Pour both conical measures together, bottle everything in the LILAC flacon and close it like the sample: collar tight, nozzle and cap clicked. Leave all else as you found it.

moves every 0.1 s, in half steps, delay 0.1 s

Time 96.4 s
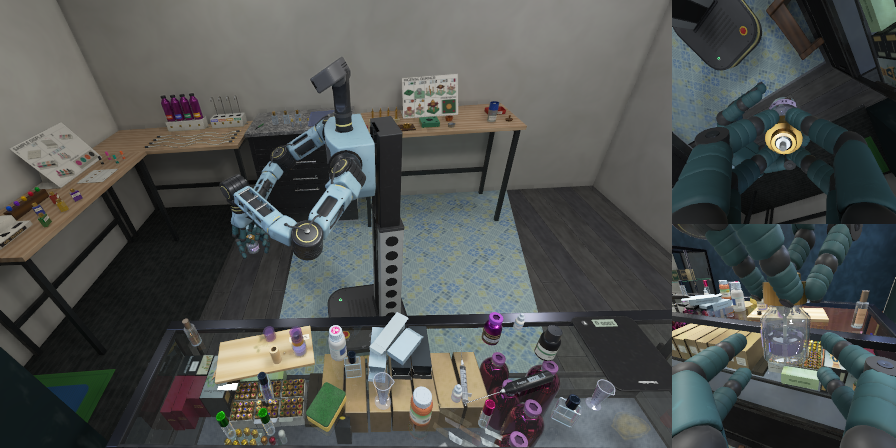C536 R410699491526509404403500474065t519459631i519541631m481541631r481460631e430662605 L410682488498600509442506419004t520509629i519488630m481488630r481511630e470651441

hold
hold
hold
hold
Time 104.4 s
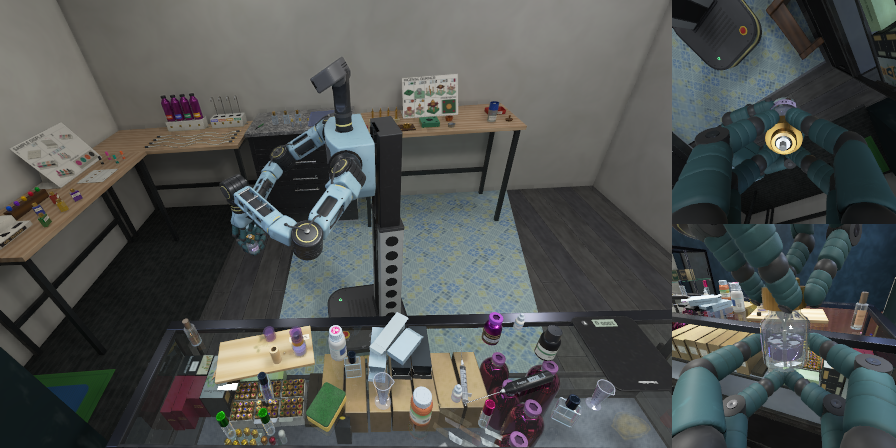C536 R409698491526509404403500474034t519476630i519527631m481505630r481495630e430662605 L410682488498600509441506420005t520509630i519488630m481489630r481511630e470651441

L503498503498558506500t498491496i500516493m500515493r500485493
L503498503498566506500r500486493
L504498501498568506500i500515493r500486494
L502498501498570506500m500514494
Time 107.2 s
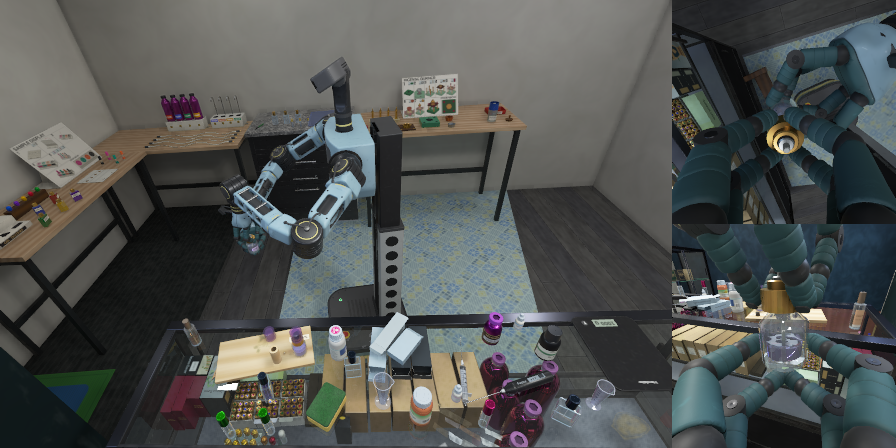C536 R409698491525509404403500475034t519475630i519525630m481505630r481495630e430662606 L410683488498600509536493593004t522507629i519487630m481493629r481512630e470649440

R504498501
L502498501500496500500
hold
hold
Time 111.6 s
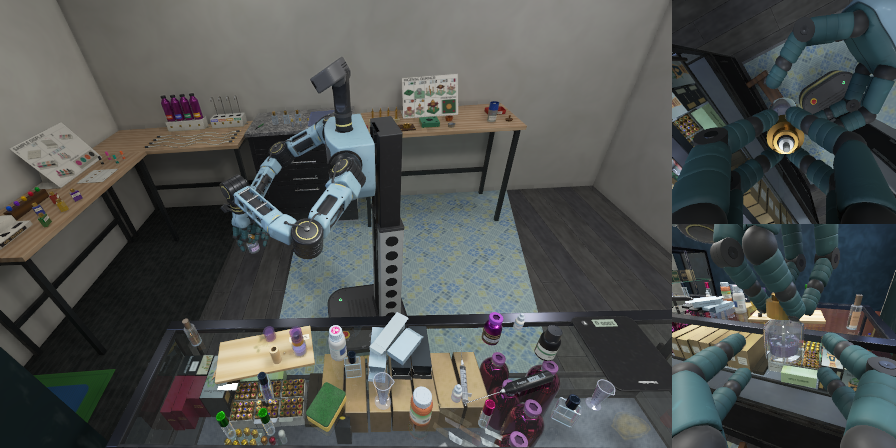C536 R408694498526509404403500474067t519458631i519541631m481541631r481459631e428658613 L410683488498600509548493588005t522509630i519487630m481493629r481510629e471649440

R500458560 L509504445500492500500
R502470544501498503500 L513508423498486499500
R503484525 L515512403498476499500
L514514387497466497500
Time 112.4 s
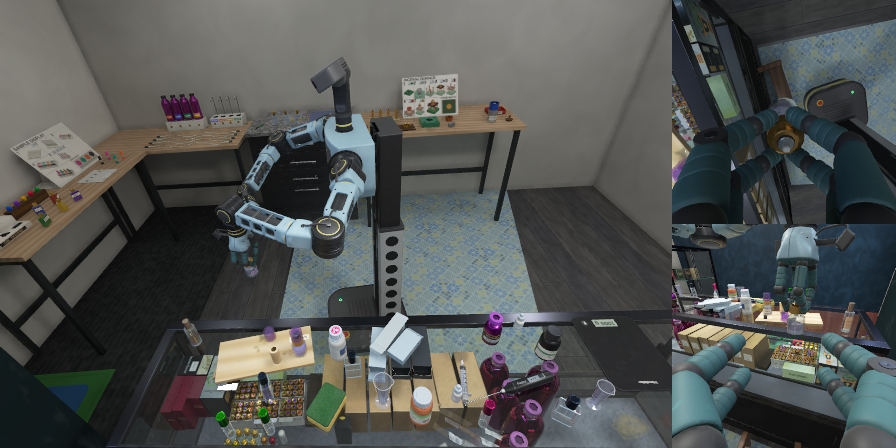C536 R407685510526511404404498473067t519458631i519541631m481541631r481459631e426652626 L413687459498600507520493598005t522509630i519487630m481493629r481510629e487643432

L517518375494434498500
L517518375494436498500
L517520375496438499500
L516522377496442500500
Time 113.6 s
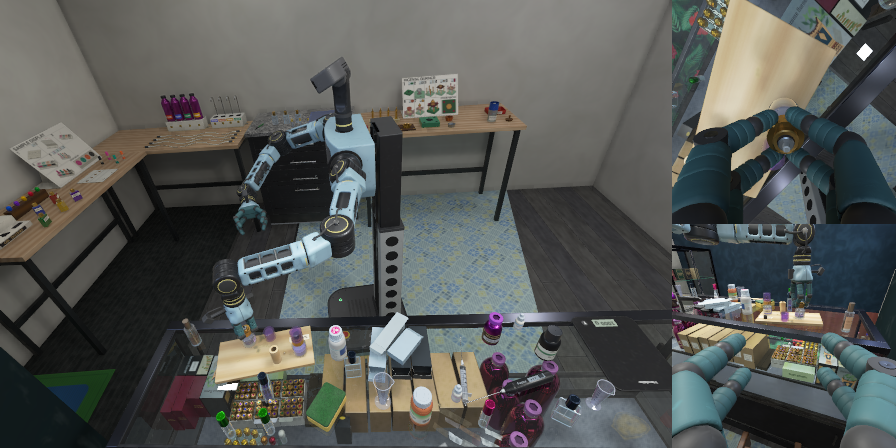C536 R407685510526511404404498473067t519458631i519541631m481541631r481459631e426652626 L420701403497600502445497583005t522509630i519487630m481493629r481510629e493642431

hold
L501502503
hold
hold
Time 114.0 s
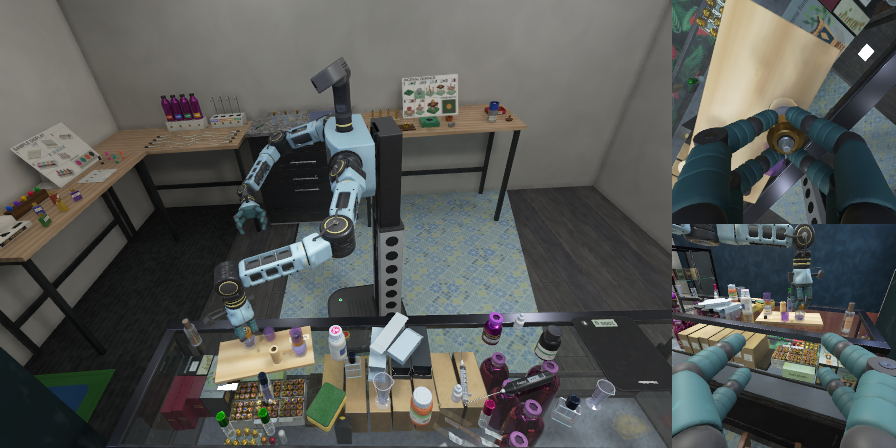C536 R407685510526510404404498473067t519458631i519541631m481541631r481459631e426652626 L420703403497600501445497584005t522509630i519487630m481493629r481510629e493642431

hold
Lt498492496i500515494
Lt498497499i500509497m500503498r500494498
Lt498507501i500497500m500492501r500505501
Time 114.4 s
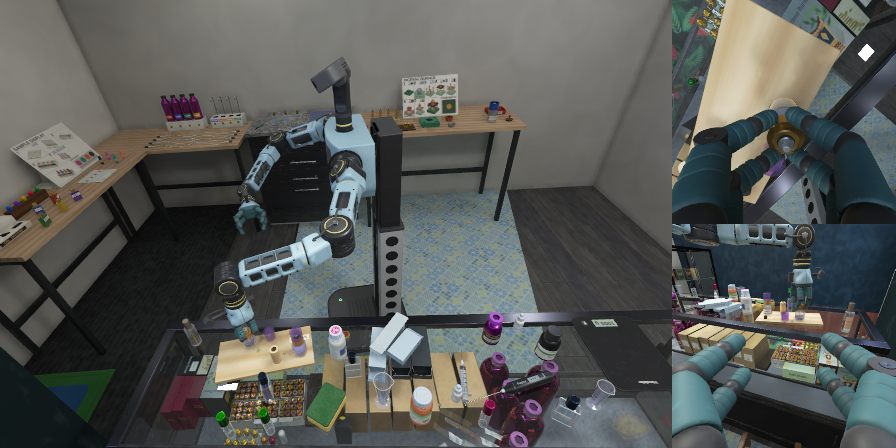C536 R407685510526510404404498473067t519458631i519541631m481541631r481459631e426652626 L420703403497600501445497584005t522509630i519487630m481493629r481510629e493642431

Lt498514501i500490501m500485502r500513502
Lt498515501i500488501m500484502r500514502
Lt497513501m500487502r500514502
Lt497508500i500495500m500494501r500511501
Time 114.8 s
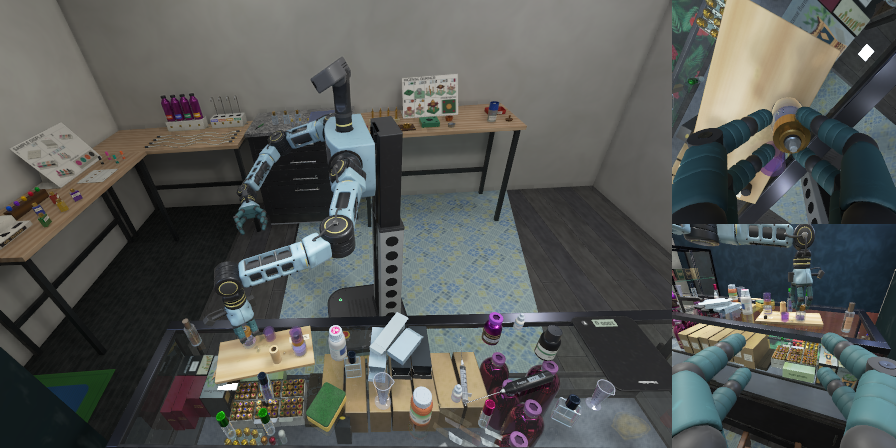C536 R407685510526510404404498473067t519458631i519541631m481541631r481459631e426652626 L420703403497600501445497584024t521520631i519480631m481481630r481518630e493642431

Li500499500m500498500r500509501
Lt497501500r500508501
Lt499497499i500505499m500505499r500496499
Lt500491498i500511497m500512497r500487497
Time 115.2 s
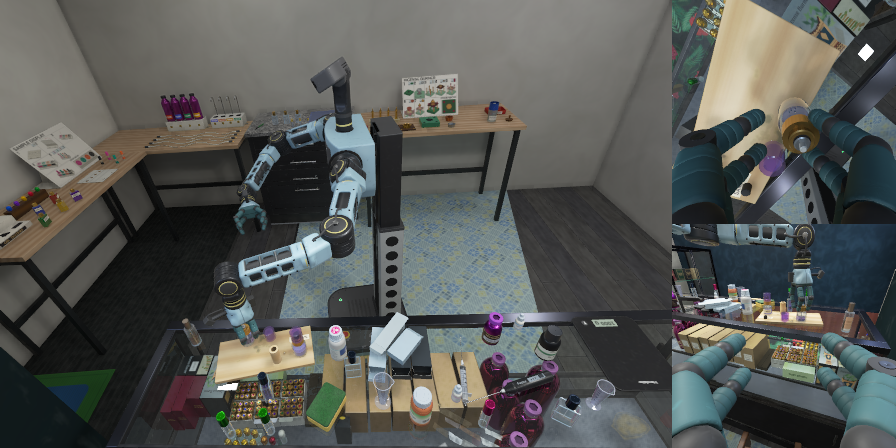C536 R407685510526510404404498473067t519458631i519541631m481541631r481459631e426652626 L419703403497600501445497584037t519529631i519476631m481476631r481526631e493642431

Lt500487497i500516495m500517495r500481495
hold
Lt499493499i500507498m500507498r500492498
Lt499497500i500503500m500500501r500500501
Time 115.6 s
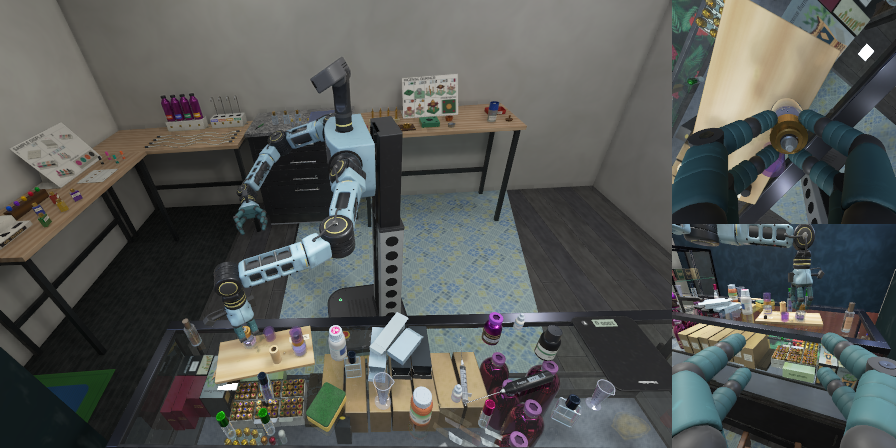C536 R407685510526510404404498473067t519458631i519541631m481541631r481459631e426652626 L419703403497600501445497584017t519520629i519487628m481490627r481511627e493642431

Lt500499501i500501501m500496503r500503502
Lt500500501i500500501m500495502r500505502
L503496503t500501501i500499501m500495502
Li500498500m500495501r500504501
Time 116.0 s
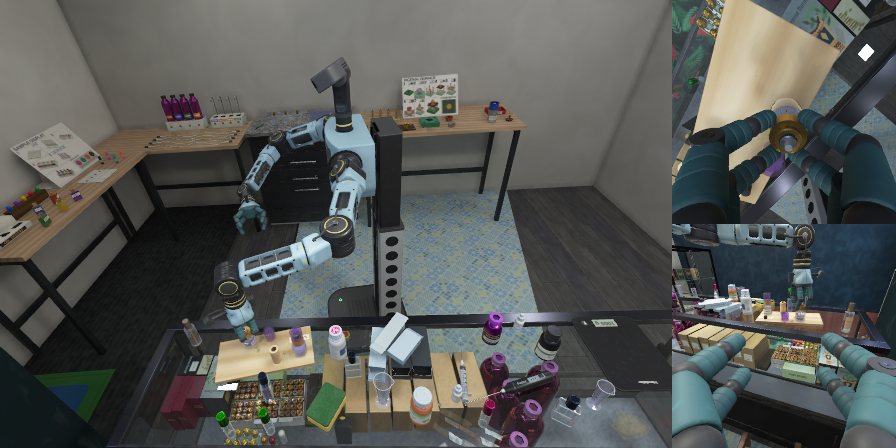C536 R407685510526510404404498473067t519458631i519541631m481541631r481459631e426652626 L419703403497600501445497584018t519520630i519486629m481488629r481512629e493642431

L504498501t499501500i500497501m500496501
Lm500497501r500503501
Lt499501500i500498501m500498501r500503501
L503498503m500498501r500503501
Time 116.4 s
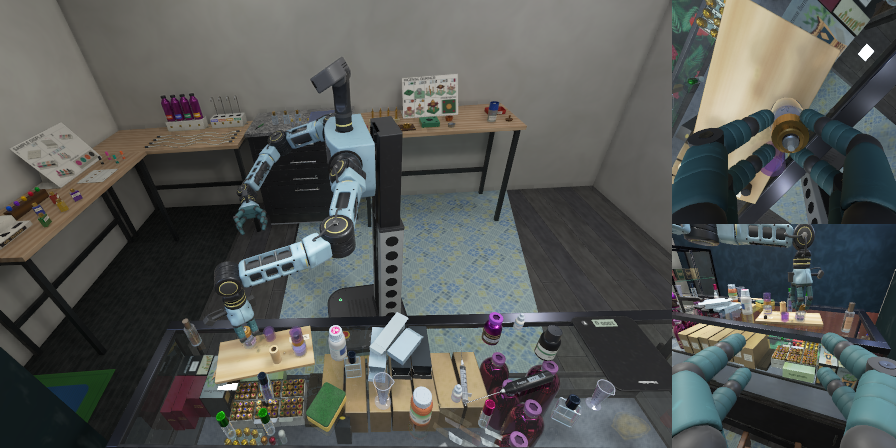C536 R407685510526510404404498473067t519458631i519541631m481541631r481459631e426652626 L420703403497600501445497584022t519522631i519483630m481484630r481514630e493642431

Li500498500r500503501
Li500498500m500498500r500504501
Lt500502500i500495500m500495500r500507501
Lt500505500i500492500m500491500r500511501
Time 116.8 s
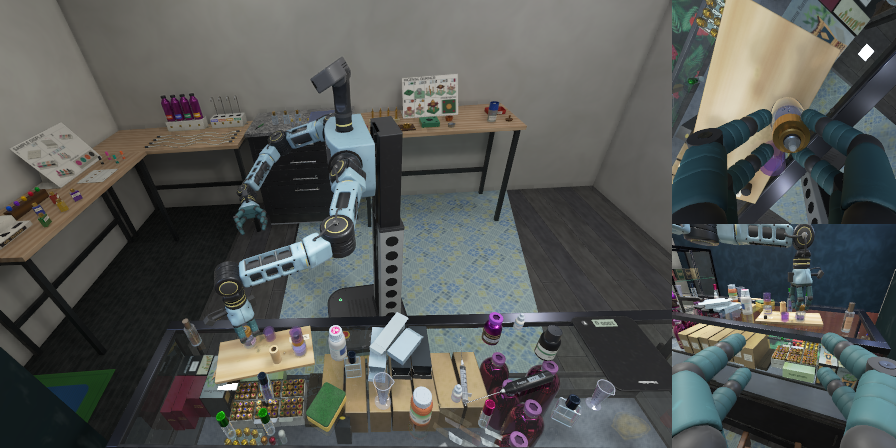C536 R407685510526510404404498473067t519458631i519541631m481541631r481459631e426652626 L420703403497600501445497584025t519522631i519482631m481482631r481516630e493642431

Lt500505500i500491500m500491500r500511501
Lt499504500r500510500
Lr500509500
Lt499501500r500507500
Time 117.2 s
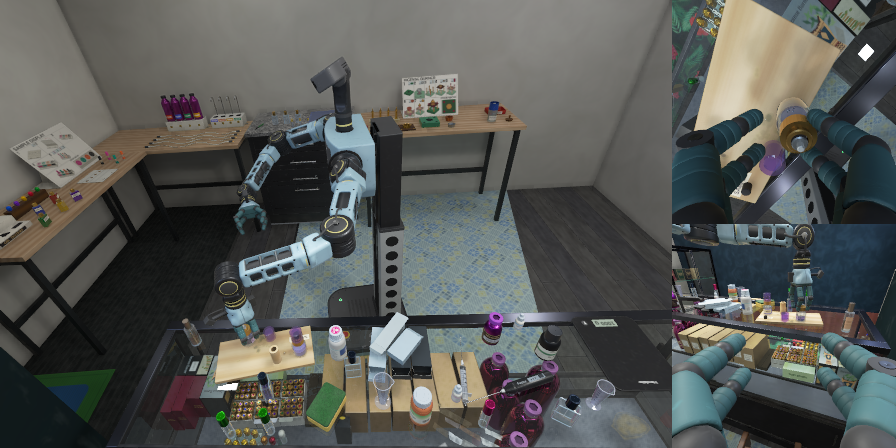C536 R407685510526510404404498473067t519458631i519541631m481541631r481459631e426652626 L420703403497600501445497584039t519528631i519473631m481473631r481525631e493642431

Lr500506500
hold
Lt500498500i500504500m500504500r500496500
Lt500494499i500510498m500510498r500488498
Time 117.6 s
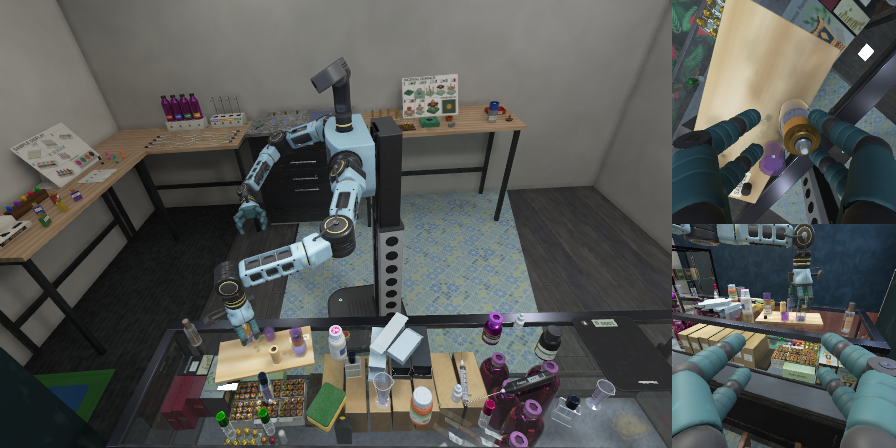C536 R407685510526510404404498473067t519458631i519541631m481541631r481459631e426652626 L420703403497600501445497584041t519529631i519472631m481472631r481531631e493642431

Lt500490498i500516496m500516496r500481496
Lt500493498i500511497m500511497r500487497
Lt500499500i500501500m500501500r500499500
Lt500505501i500492502m500492502r500509502
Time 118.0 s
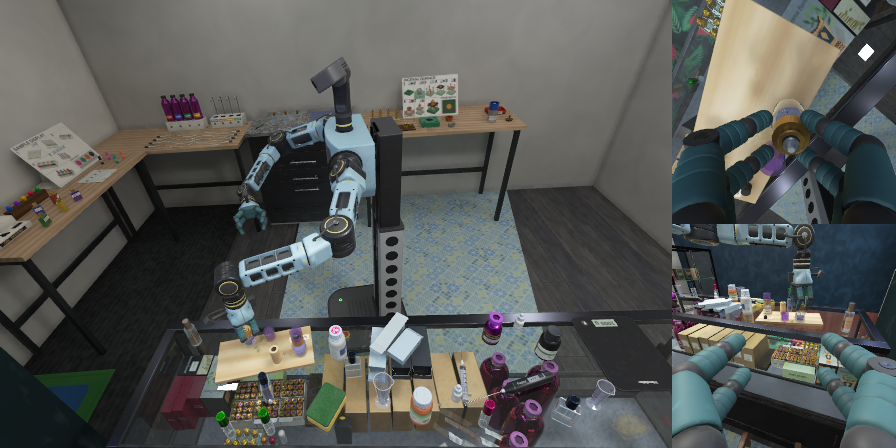C536 R407685510526510404404498473067t519458631i519541631m481541631r481459631e426652626 L420703403497600501445497584020t519521629i519484628m481485628r481517628e493642431

Lt500508501i500489502m500489502r500512502
Lt500508501i500489502m500489502r500512502
Lt500506501i500492501m500492501
Lt500504500r500505500
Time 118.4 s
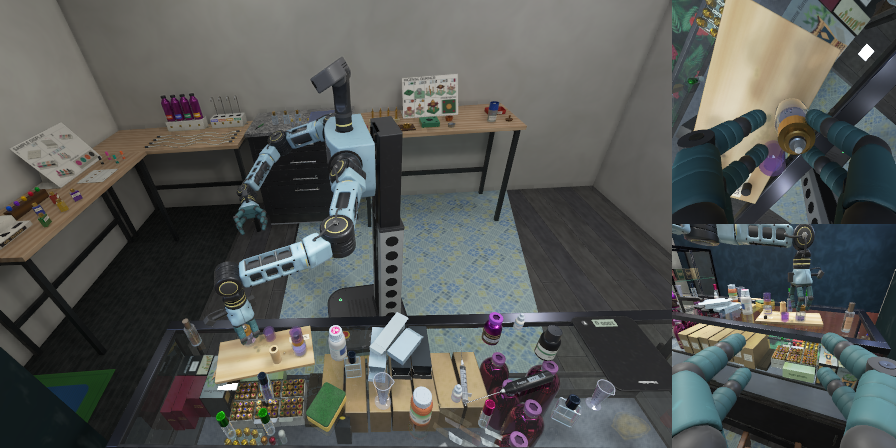C536 R407685510526510404404498473067t519458631i519541631m481541631r481459631e426652626 L420703403497600501445497584036t519528630i519475630m481476630r481527630e493642431

hold
Li500498500m500497500r500501500
Li500498500
Li500498501
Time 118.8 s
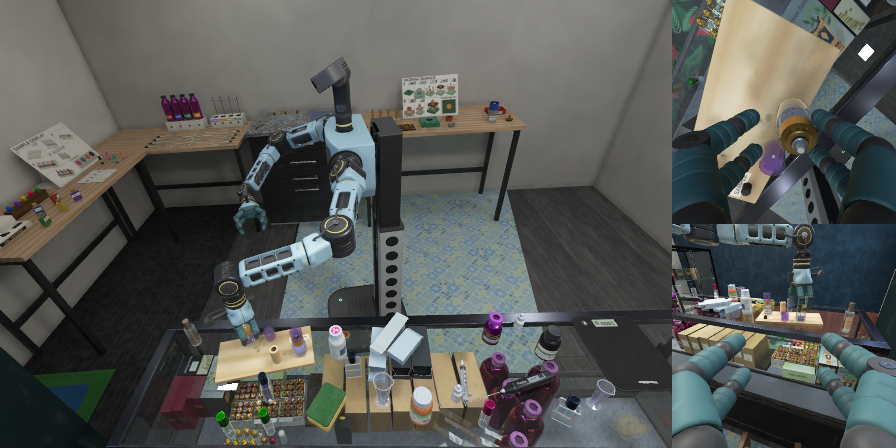C536 R407685510526510404404498473067t519458631i519541631m481541631r481459631e426652626 L420703403497600501445497584045t519532631i519471630m481471631r481531630e493642431

Lt500500501m500498501
hold
Li500499500
hold
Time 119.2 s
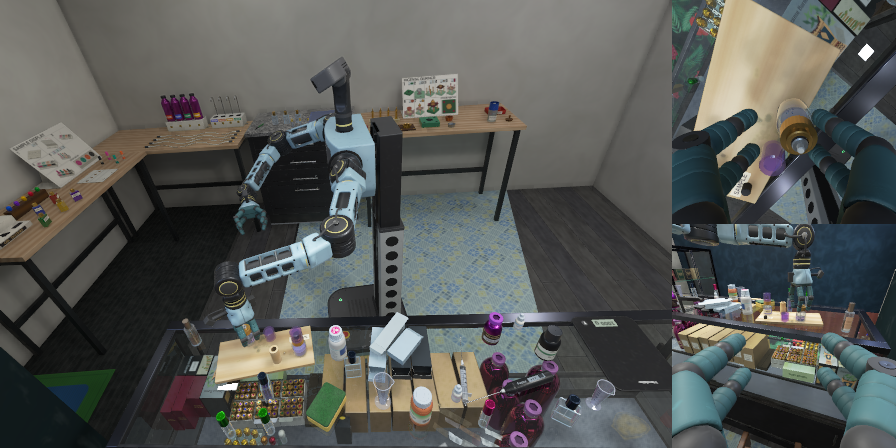C536 R407685510526510404404498473067t519458631i519541631m481541631r481459631e426652626 L420703403497600501445497584047t519532631i519469631m481468631r481532631e493642431

hold
hold
hold
hold
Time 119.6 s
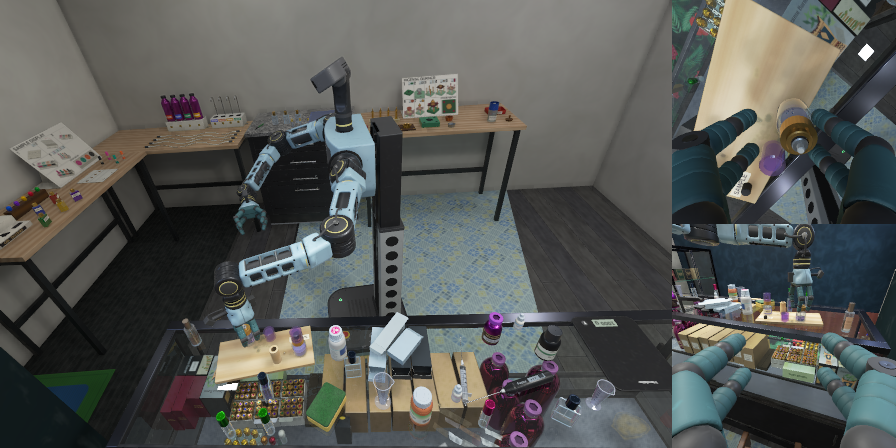C536 R407685510526510404404498473067t519458631i519541631m481541631r481459631e426652626 L420703403497600501445497584048t519532631i519468631m481468631r481532631e493642431

hold
hold
hold
hold
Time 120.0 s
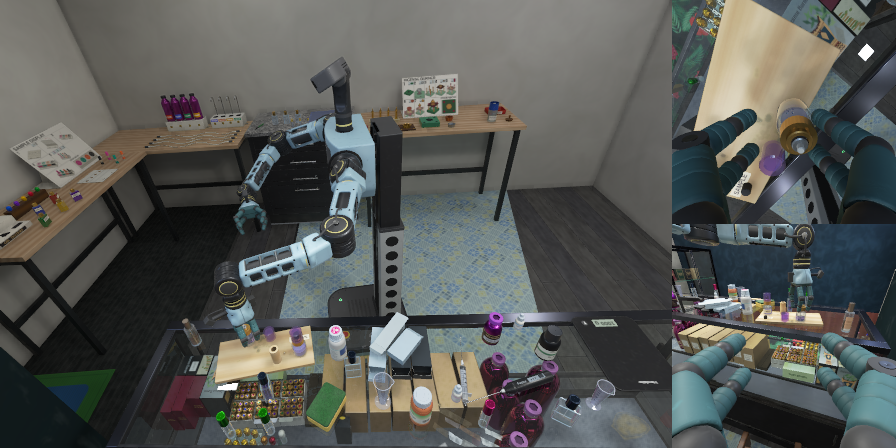C536 R407685510526510404404498473067t519458631i519541631m481541631r481459631e426652626 L420703403497600501445497584048t519532631i519468631m481468631r481532631e493642431

hold
hold
hold
hold
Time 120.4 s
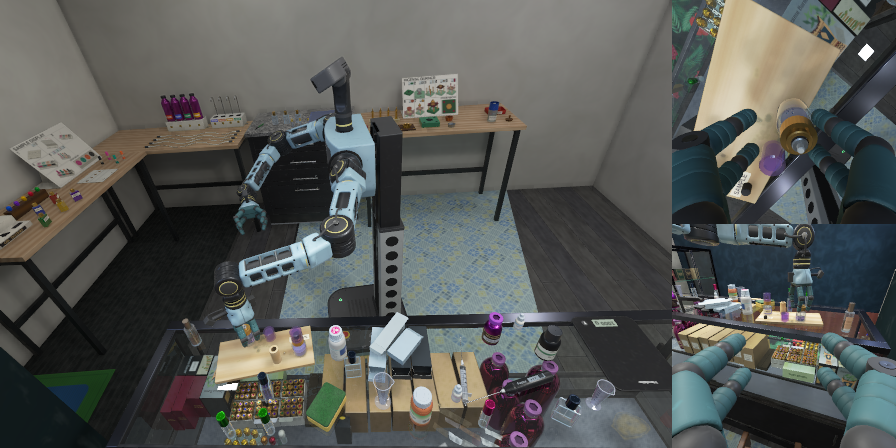C536 R407685510526510404404498473067t519458631i519541631m481541631r481459631e426652626 L420703403497600501445497584048t519532631i519468631m481468631r481532631e493642431

hold
hold
hold
hold
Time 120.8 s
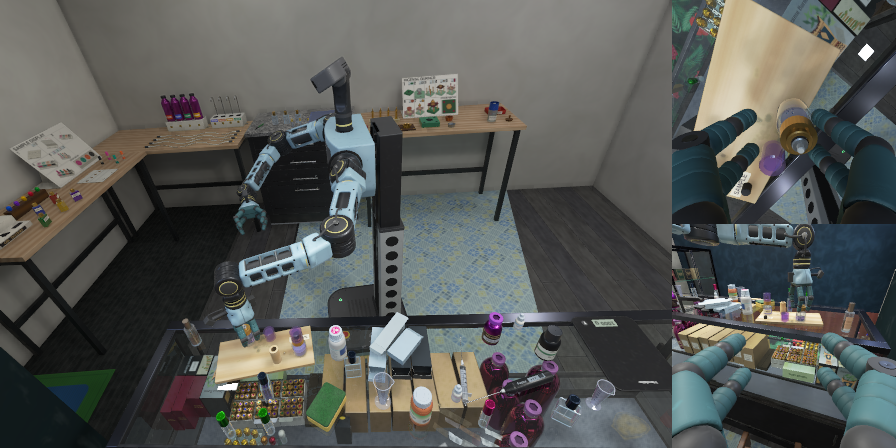C536 R407685510526510404404498473067t519458631i519541631m481541631r481459631e426652626 L420703403497600501445497584048t519532631i519468631m481468631r481532631e493642431

hold
hold
hold
hold
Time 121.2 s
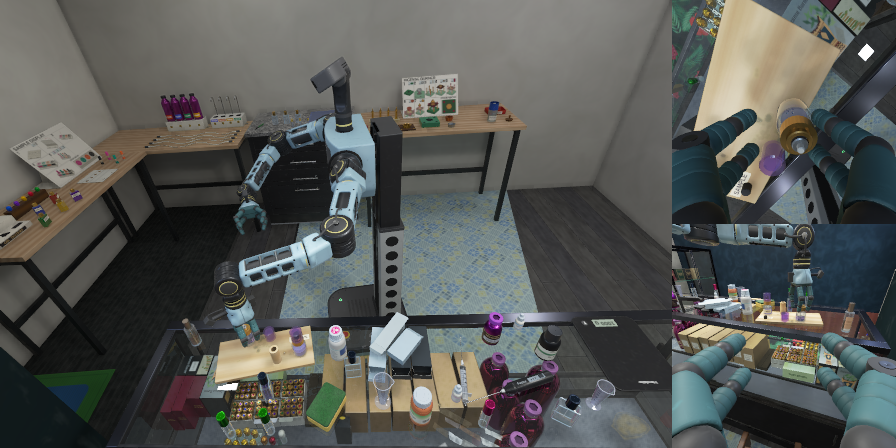C536 R407685510526510404404498473067t519458631i519541631m481541631r481459631e426652626 L420703403497600501445497584048t519532631i519468631m481468631r481532631e493642431

hold
hold
hold
hold
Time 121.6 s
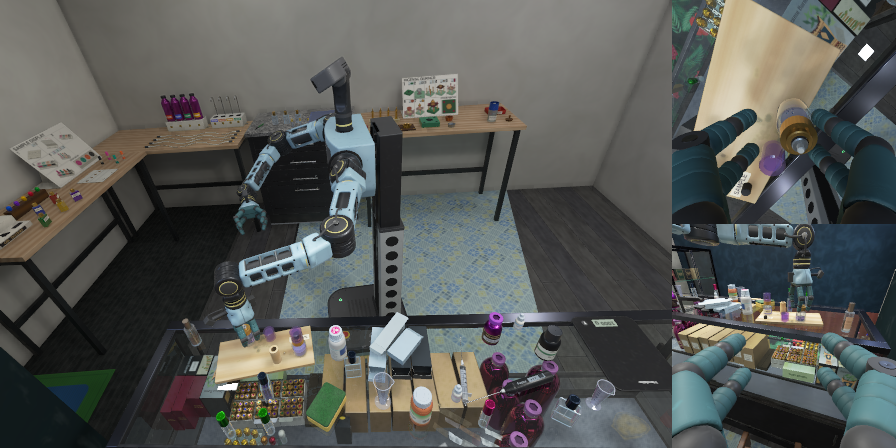C536 R407685510526510404404498473067t519458631i519541631m481541631r481459631e426652626 L420703403497600501445497584048t519532631i519468631m481468631r481532631e493642431

hold
hold
hold
hold
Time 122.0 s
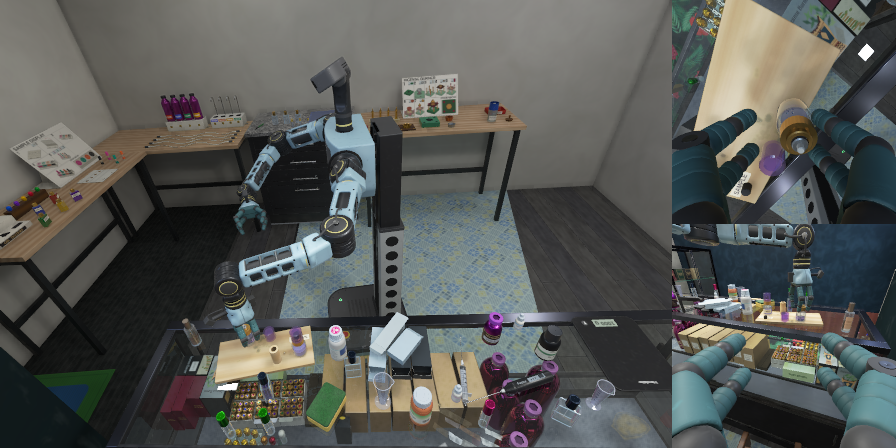C536 R407685510526510404404498473067t519458631i519541631m481541631r481459631e426652626 L420703403497600501445497584048t519532631i519468631m481468631r481532631e493642431

hold
hold
hold
hold
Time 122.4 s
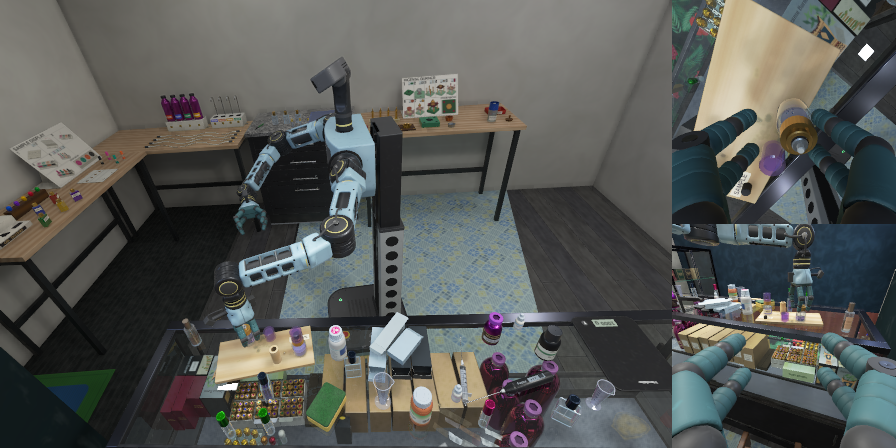C536 R407685510526510404404498473067t519458631i519541631m481541631r481459631e426652626 L420703403497600501445497584048t519532631i519468631m481468631r481532631e493642431

hold
hold
hold
hold
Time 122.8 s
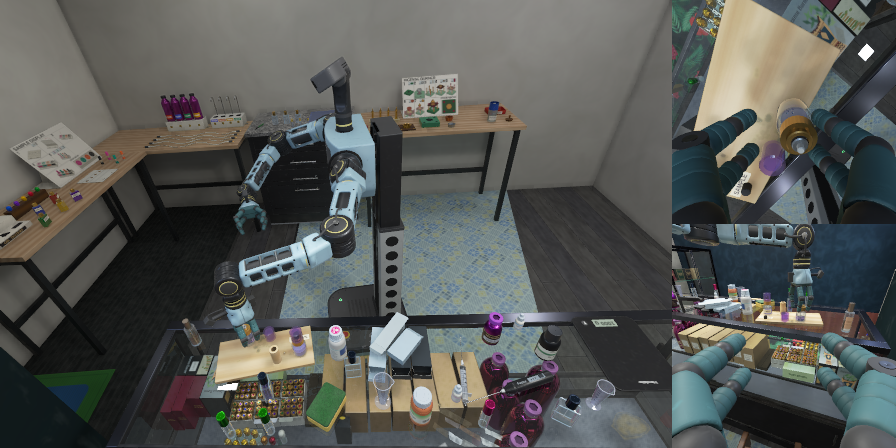C536 R407685510526510404404498473067t519458631i519541631m481541631r481459631e426652626 L420703403497600501445497584048t519532631i519468631m481468631r481532631e493642431

hold
hold
hold
hold
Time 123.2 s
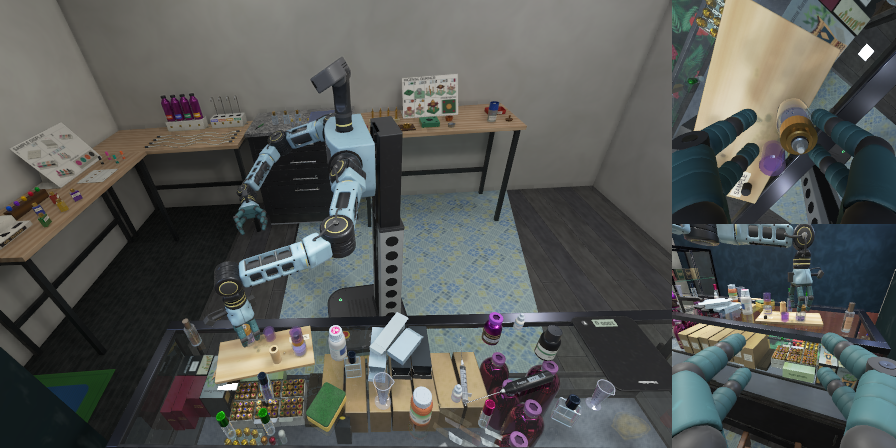C536 R407685510526510404404498473067t519458631i519541631m481541631r481459631e426652626 L420703403497600501445497584048t519532631i519468631m481468631r481532631e493642431

hold
hold
hold
hold
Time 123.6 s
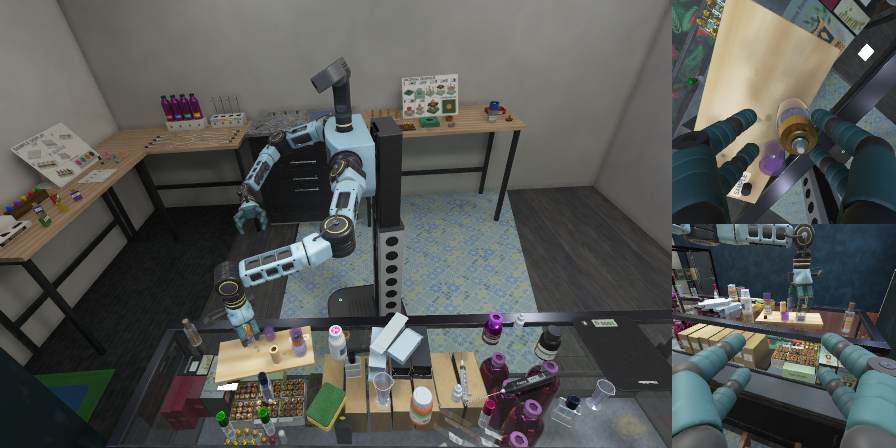C536 R407685510526510404404498473067t519458631i519541631m481541631r481459631e426652626 L420703403497600501445497584048t519532631i519468631m481468631r481532631e493642431

hold
hold
hold
hold
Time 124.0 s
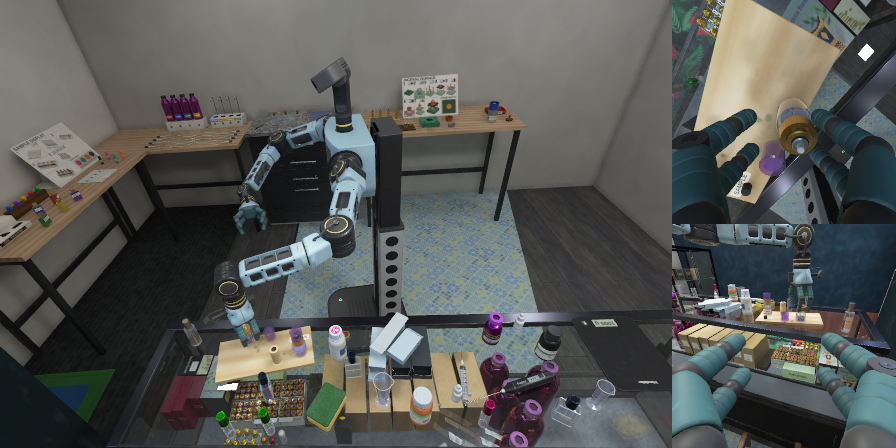C536 R407685510526510404404498473067t519458631i519541631m481541631r481459631e426652626 L420703403497600501445497584048t519532631i519468631m481468631r481532631e493642431

hold
hold
hold
hold
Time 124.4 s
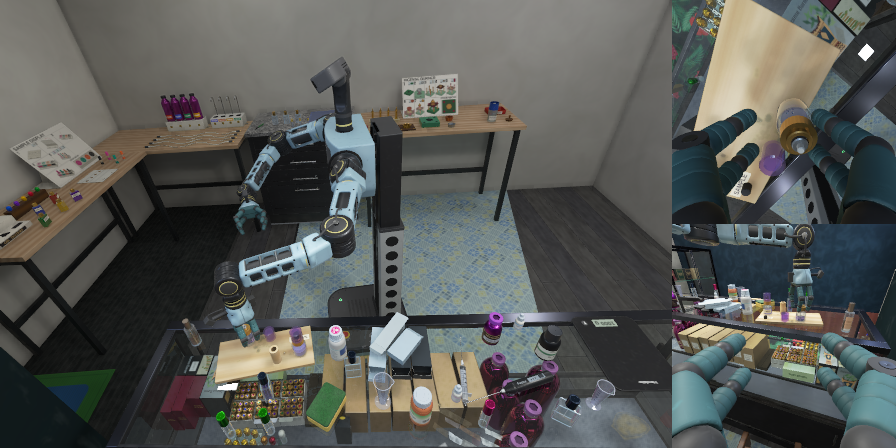C536 R407685510526510404404498473067t519458631i519541631m481541631r481459631e426652626 L420703403497600501445497584048t519532631i519468631m481468631r481532631e493642431

hold
hold
hold
hold
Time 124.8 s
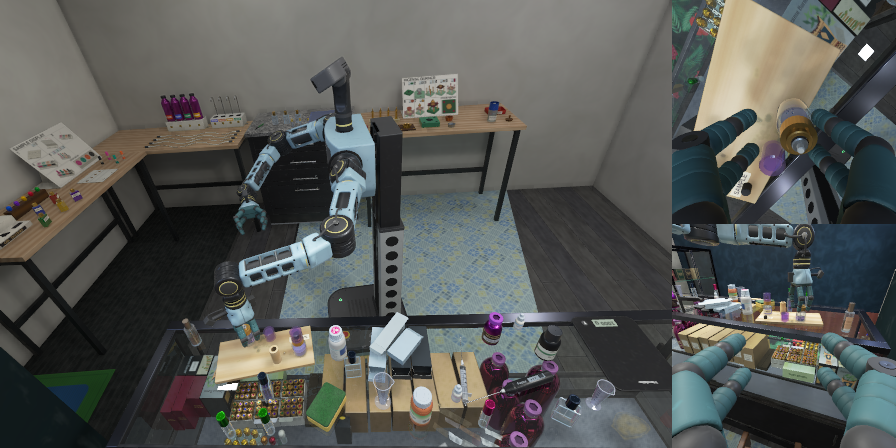C536 R407685510526510404404498473067t519458631i519541631m481541631r481459631e426652626 L420703403497600501445497584048t519532631i519468631m481468631r481532631e493642431

hold
hold
hold
hold
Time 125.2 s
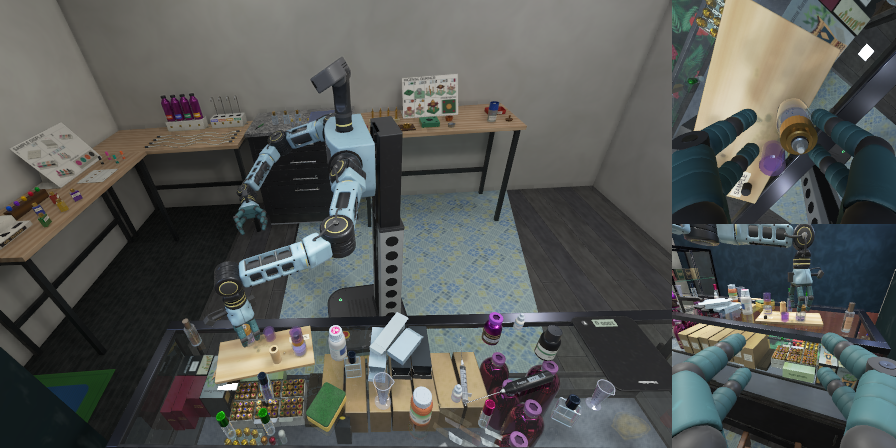C536 R407685510526510404404498473067t519458631i519541631m481541631r481459631e426652626 L420703403497600501445497584048t519532631i519468631m481468631r481532631e493642431

hold
hold
hold
hold
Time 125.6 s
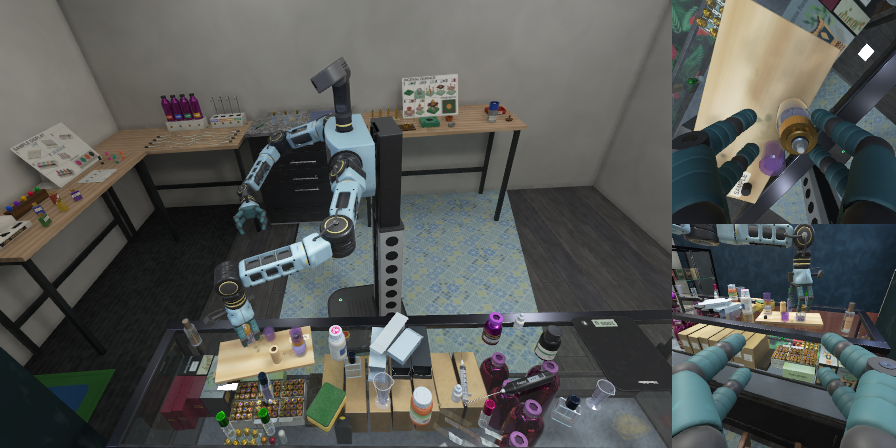C536 R407685510526510404404498473067t519458631i519541631m481541631r481459631e426652626 L420703403497600501445497584048t519532631i519468631m481468631r481532631e493642431

hold
hold
hold
hold
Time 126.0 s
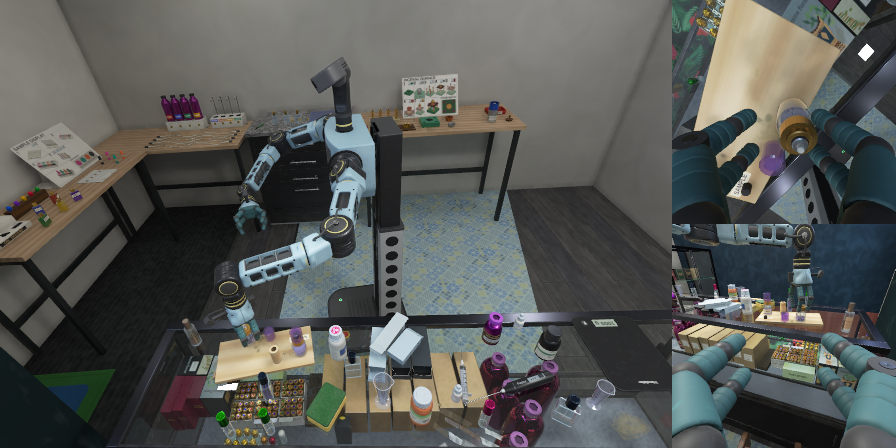C536 R407685510526510404404498473067t519458631i519541631m481541631r481459631e426652626 L420703403497600501445497584048t519532631i519468631m481468631r481532631e493642431

hold
hold
hold
hold
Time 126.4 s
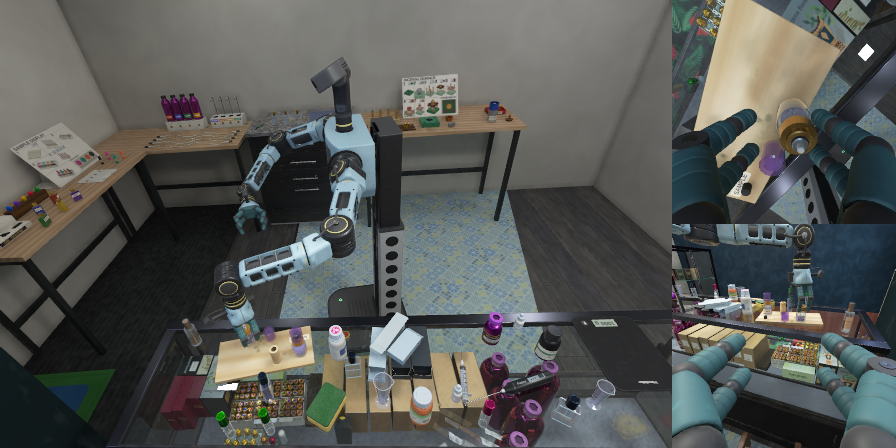C536 R407685510526510404404498473067t519458631i519541631m481541631r481459631e426652626 L420703403497600501445497584048t519532631i519468631m481468631r481532631e493642431

hold
hold
hold
hold
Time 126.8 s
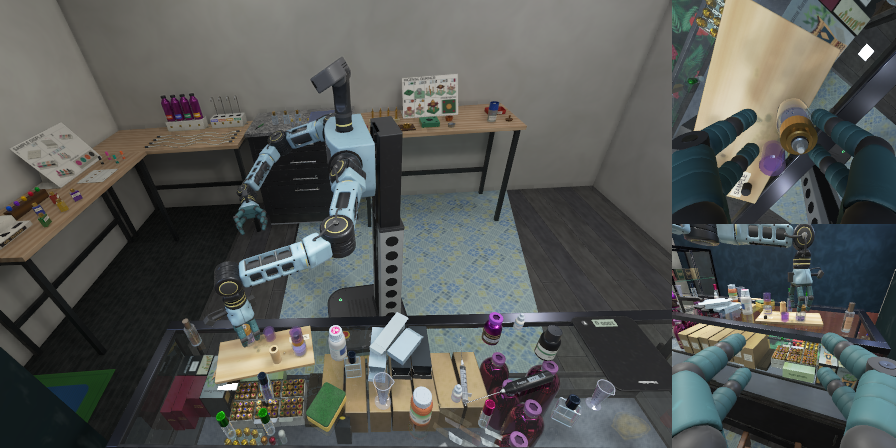C536 R407685510526510404404498473067t519458631i519541631m481541631r481459631e426652626 L420703403497600501445497584048t519532631i519468631m481468631r481532631e493642431

hold
hold
hold
hold
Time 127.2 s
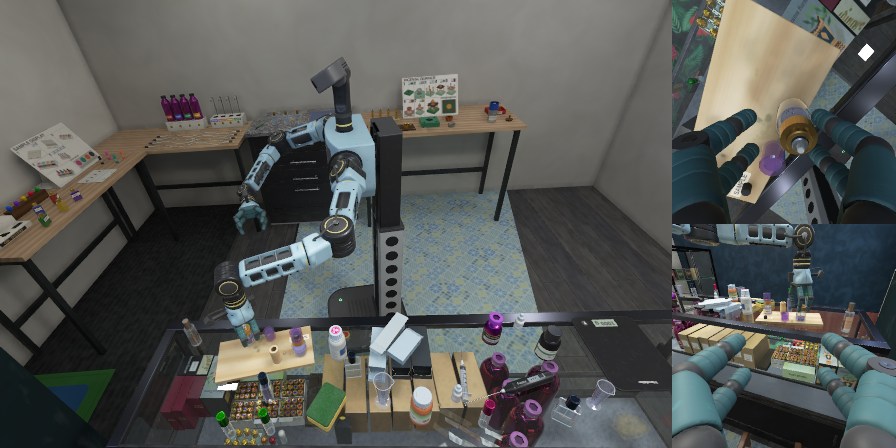C536 R407685510526510404404498473067t519458631i519541631m481541631r481459631e426652626 L420703403497600501445497584048t519532631i519468631m481468631r481532631e493642431

L500480504
L503458508
L518434514500496500500
L543424521500490500500
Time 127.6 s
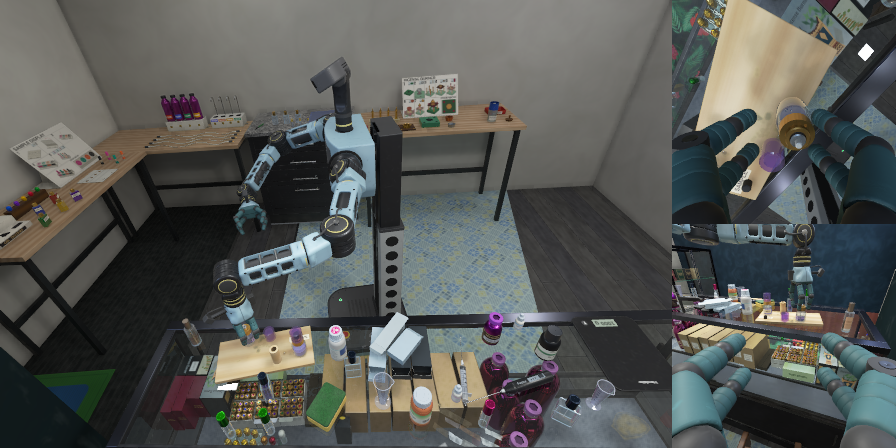C536 R407685510526510404404498473067t519458631i519541631m481541631r481459631e426652626 L420700403497600501445497584048t519532631i519468631m481468631r481532631e493641431

L580432527501474498500
L612448531501460498500
L633464533500446496500e616404518
L639480535501442496500e612412531
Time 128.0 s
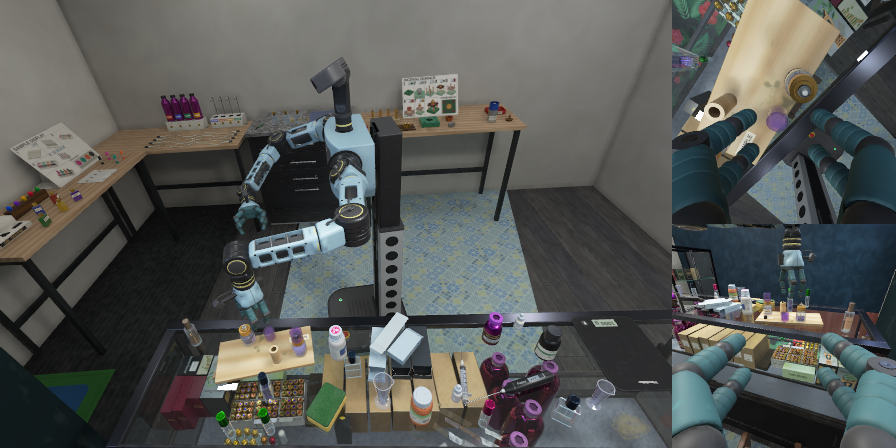C536 R407685510526510404404498473067t519458631i519541631m481541631r481459631e426652626 L431689407497600500435498576048t519532631i519468631m481468631r481532631e506630430

L631506532501450496500
L614536528503464497500
L574570519503480497500
L537590510
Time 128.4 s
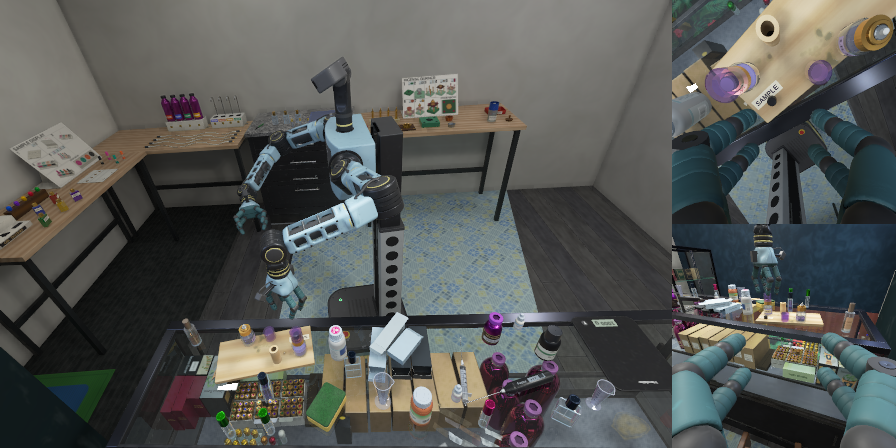C536 R407685510526510404404498473067t519458631i519541631m481541631r481459631e426652626 L453689412499600498415500553048t519532631i519468631m481468631r481532631e525615437

L511584504
L504562501
L503532503
hold
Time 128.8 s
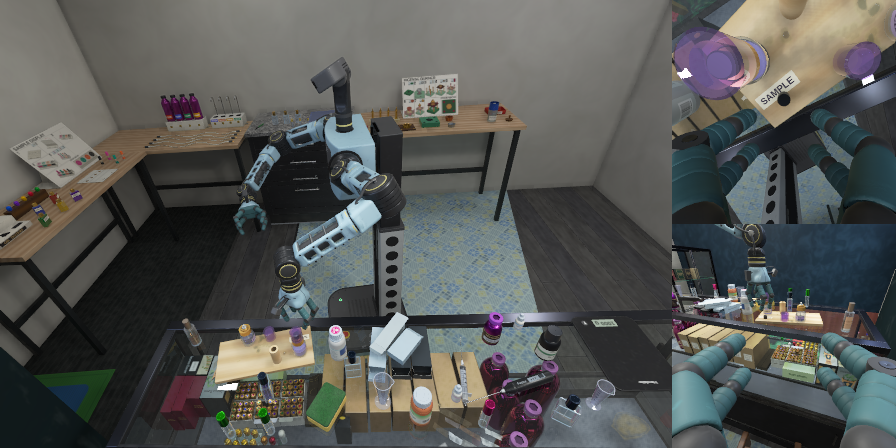C536 R407686510526511404404498473067t519458631i519541631m481541631r481459631e426652626 L458704413500600500413500550048t519532631i519468631m481468631r481532631e524616436

hold
hold
hold
hold
